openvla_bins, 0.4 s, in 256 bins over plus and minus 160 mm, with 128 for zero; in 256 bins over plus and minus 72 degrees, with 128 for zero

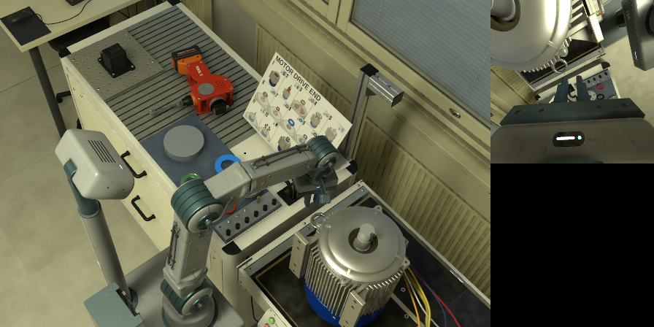R 185 105 1681, -2 59 81, -97 19 -16, 15. Base. Camera 1798, 2 -59 -81

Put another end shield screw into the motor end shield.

112 113 142 128 111 104 40 128 128 128
